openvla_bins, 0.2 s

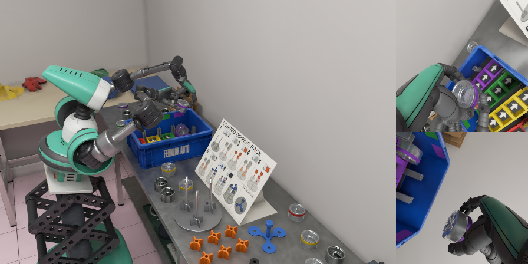R -88 -142 1883, 90 44 -3, 25 -46 85, 74, tips 15 2 125, 23 91 126, 7 91 126, -10 40 66, -21 39 59. L -76 -148 1871, -37 76 53, -90 -16 -40, 60, tips 15 -10 125, 24 -83 125, 6 -85 125, -10 -43 55, -22 -42 51. Base. Camera 1059, 1 -87 -49

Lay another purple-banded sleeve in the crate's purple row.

130 129 127 128 129 127 177 128 132 128 128 125 128 128 124 128 128 128 128 128 128 128 128 128 128 128 128 128 119 128 128 128 128 128 128 128 128 128 128 128 128 128 128 128 128 128 128
